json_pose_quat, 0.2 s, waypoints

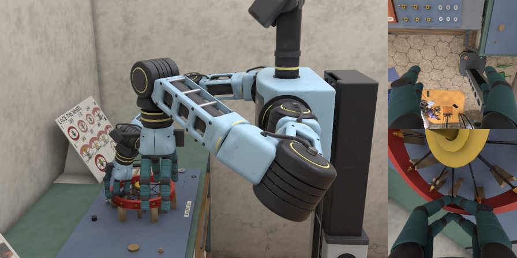R 572 -125 89, 35 -11 -93, -55 78 -30, 0, tips 19 -7 130, 19 7 130, -19 6 129, -19 -5 129. L 331 341 334, 0 0 -100, 0 -100 0, 112, tips 19 66 131, 19 -66 131, -19 -66 131, -19 66 131. Base. Camera 201 1058 683, 8 -95 -30, -100 -8 -2
{"right": {"position": [0.572, -0.125, 0.089], "rotation": [0.148, -0.315, 0.931, -0.112], "gripper": 0.000, "thumb": [0.019, -0.007, 0.130], "index": [0.019, 0.007, 0.130], "middle": [-0.019, 0.006, 0.129], "ring": [-0.019, -0.005, 0.129]}, "left": {"position": [0.331, 0.341, 0.334], "rotation": [0.001, -1.000, 0.000, 0.001], "gripper": 0.112, "thumb": [0.019, 0.066, 0.131], "index": [0.019, -0.066, 0.131], "middle": [-0.019, -0.066, 0.131], "ring": [-0.019, 0.066, 0.131]}, "base": [0.000, 0.000, 0.000]}

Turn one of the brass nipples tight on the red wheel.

{"right": {"position": [0.569, -0.121, 0.087], "rotation": [0.173, -0.373, 0.872, -0.265], "thumb": [0.019, 0.006, 0.123], "index": [0.019, -0.013, 0.118], "middle": [-0.019, -0.014, 0.118], "ring": [-0.019, 0.015, 0.118]}}
